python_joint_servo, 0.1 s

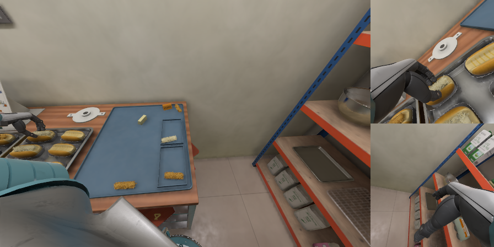R joints 77 57 -31 122 67 -107 45, 482 -299 271, 0 0 -100, 100 0 0, 96, tips 15 -12 123, 21 106 124, 4 106 125. L joints 126 122 -102 53 93 -59 -35, 131 832 62, 0 -1 -100, -78 -63 0, 26, tips 15 -26 125, 22 -68 126, 4 -68 125. Torso joints 251. Base. Head 32 44. Camera 161 43 490, 61 38 -69, 52 -85 0
right.servo_j([1.343, 0.994, -0.533, 2.122, 1.172, -1.874, 0.785])
right.gripper.move(0.096)
right.move_thumb(0.015, -0.012, 0.123)
right.move_index(0.021, 0.106, 0.124)
right.move_middle(0.004, 0.106, 0.125)
left.servo_j([2.193, 2.133, -1.773, 0.921, 1.629, -1.024, -0.609])
left.gripper.move(0.026)
left.move_thumb(0.015, -0.026, 0.125)
left.move_index(0.022, -0.068, 0.126)
left.move_middle(0.004, -0.068, 0.125)
torso.move(0.251)
base.move(0.000, 0.000, 0.000)
head.move(0.550, 0.768)

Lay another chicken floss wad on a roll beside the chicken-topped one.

left.move_index(0.022, -0.067, 0.125)
head.move(0.547, 0.769)
